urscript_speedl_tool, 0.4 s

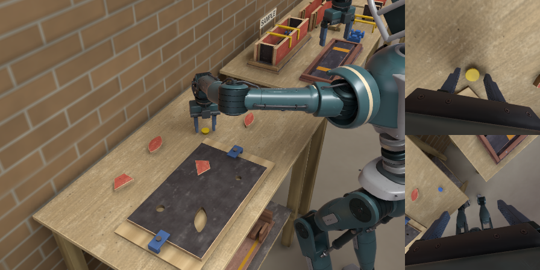R 486 646 1398, 0 100 0, 88 0 47, 110. L -17 906 1196, 0 100 1, 99 0 13, 54. Base. Camera 1790, -2 62 79, 100 3 0

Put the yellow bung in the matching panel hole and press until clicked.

speedl(in_tool([0.000, 0.000, 0.000, 0.00, 0.00, 0.00]), a=5) # right
rq_move(0) # right
speedl(in_tool([0.000, 0.000, 0.003, 0.00, 0.00, 0.00]), a=5) # left
rq_move(222) # left
set_base([0.000, 0.000, 0.000])
